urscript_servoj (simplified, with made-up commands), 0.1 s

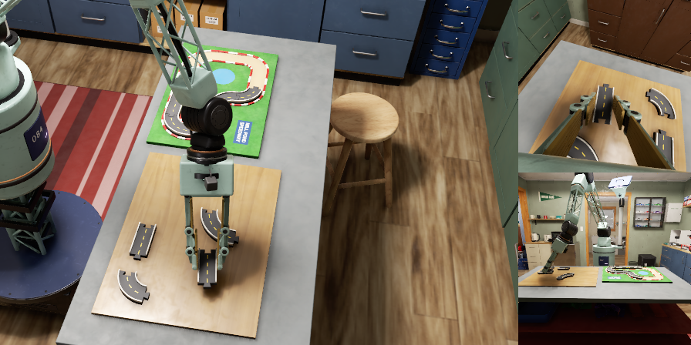R joints 19 43 113 102 -29 -48, 733 -411 78, 10 -53 -84, -98 -18 0, 43. Torso joints 155. Camera 903 -1192 1262, -6 67 -74, 99 14 5
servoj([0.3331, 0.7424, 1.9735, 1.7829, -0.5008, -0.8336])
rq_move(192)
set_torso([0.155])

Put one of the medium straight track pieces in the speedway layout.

servoj([0.3022, 0.7019, 2.0539, 1.6093, -0.4379, -0.7753])
rq_move(205)
